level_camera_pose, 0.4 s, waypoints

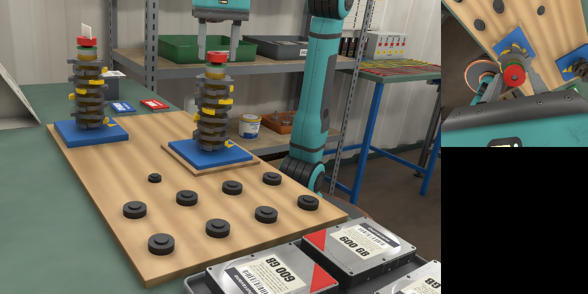R 5 146 876, 0 100 0, -98 0 -18, 54. Camera 1255, 3 38 93, 100 -8 0
R501536469500600500402500482054

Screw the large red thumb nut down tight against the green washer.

R501536469500600500465500406054
